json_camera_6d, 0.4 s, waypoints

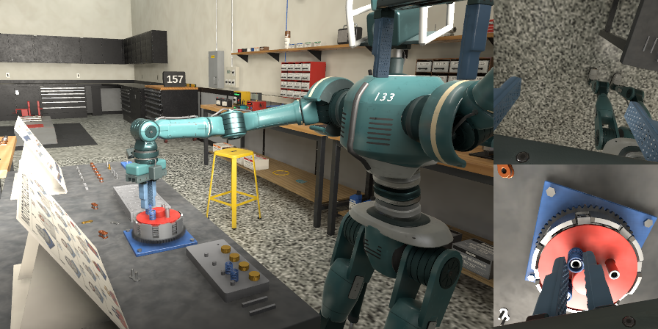R -280 110 1106, -1 97 23, 53 -19 83, 17. L 206 -115 463, -1 97 23, -46 -21 86, 110. Base. Camera 1355, 1 -97 -23
{"right": {"position": [-0.280, 0.110, 1.106], "rotation": [-0.850, -0.129, 0.510, 0.526, -0.186, 0.830], "gripper": 0.017}, "left": {"position": [0.206, -0.115, 0.463], "rotation": [-0.889, 0.096, -0.447, -0.457, -0.213, 0.863], "gripper": 0.110}, "base": [0.000, 0.000, 0.000]}

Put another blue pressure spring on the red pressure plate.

{"right": {"position": [-0.281, 0.111, 1.107], "rotation": [-0.846, -0.131, 0.518, 0.534, -0.185, 0.825], "gripper": 0.031}, "left": {"position": [0.206, -0.115, 0.463], "rotation": [-0.889, 0.096, -0.447, -0.458, -0.213, 0.863], "gripper": 0.110}, "base": [0.000, 0.000, 0.000]}
